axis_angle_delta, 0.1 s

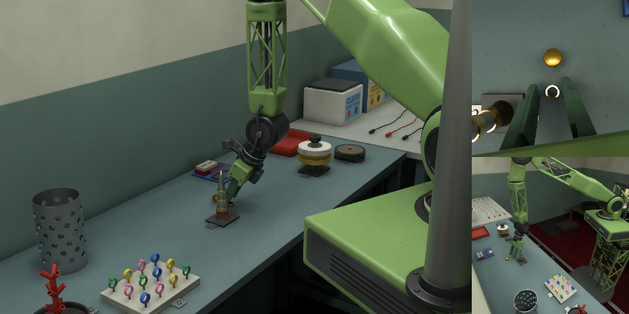R 811 17 821, 39 28 -88, 59 -81 0, 31. Camera -451 685 1483, 82 -45 -35, -49 -87 -2

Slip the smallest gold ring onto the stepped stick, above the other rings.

position: 0.0 0.1 -0.9; rotation: 0.30 -0.82 -0.49 0.1
